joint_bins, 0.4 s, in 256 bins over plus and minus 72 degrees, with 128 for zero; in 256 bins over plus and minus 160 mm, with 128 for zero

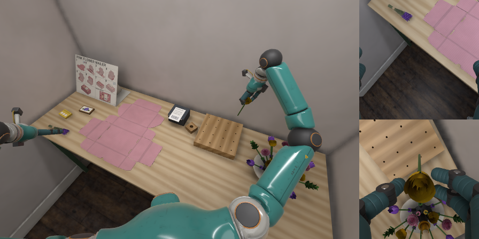R joints 97 81 -43 75 89 -114 82, 521 -432 353, 17 -1 -99, 44 -89 8, 29, tips 0 -24 145, 12 22 146, -12 22 146. L joints 32 103 20 111 -96 93 -62, 456 467 383, 60 23 -77, 8 -97 -23, 126, tips 0 75 145, 12 -74 147, -12 -74 147. Torso joints 454. Base. Camera 1 -35 898, 64 -9 -76, -15 -99 -2

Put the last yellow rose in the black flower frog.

129 128 128 129 128 128 129 52 128 128 128 128 128 128 128 128 128 127 126 130 128 127 130 127 255 128 128 128 128 128 128 128 128 128 128 120 95 113
